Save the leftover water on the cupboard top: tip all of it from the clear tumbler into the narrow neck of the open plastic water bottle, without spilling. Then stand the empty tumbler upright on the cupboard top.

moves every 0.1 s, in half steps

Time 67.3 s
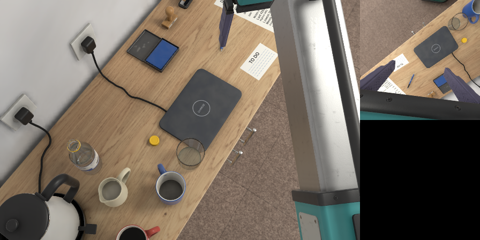C569 R545664366500600500402500481128e547599341

R500500500500500500480
R500504496500502502500
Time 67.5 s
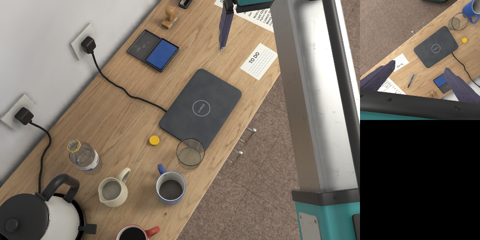C569 R545664366500600500402500481128e547599341

R497508490502504504500
R494518481505508506500
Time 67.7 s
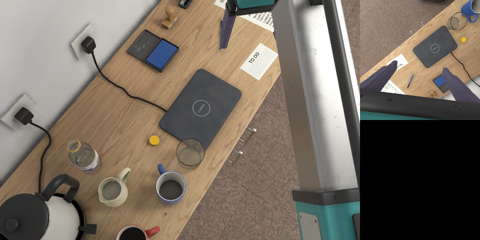C569 R544665364498600501402498483109e548599340

R489532469507514509500
R485546455508524517500
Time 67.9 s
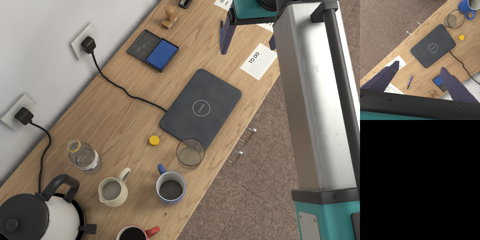C569 R543668362496600503401496487108e549603335

R480558444507530523500
R477572432501538526500
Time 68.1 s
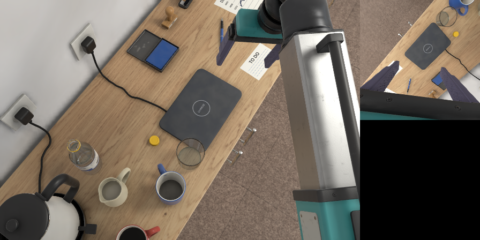C569 R541676354485599508401485501108e552609326

R472582425495546531500
R469584423486550534500
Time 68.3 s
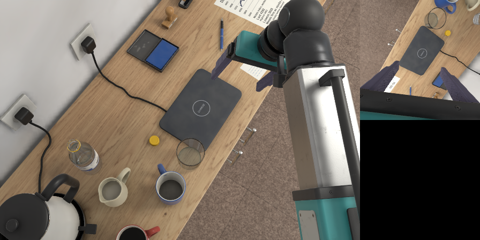C569 R537685345475597508406474520108e556618317

R472582427475550533500
R473576435465548532500
